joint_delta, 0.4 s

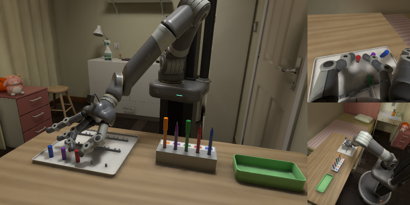R joints -41 47 -53 124 138 45 -49, 718 -47 52, 80 -5 -59, -3 -100 4, 21, tips 0 -23 176, 30 122 159, 0 21 178, -30 123 158. Torso joints 627. Camera 1128 422 406, -85 -42 -32, -45 89 2

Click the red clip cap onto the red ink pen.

R501513503499508510496501t500501500i500503497m500500500r500502498
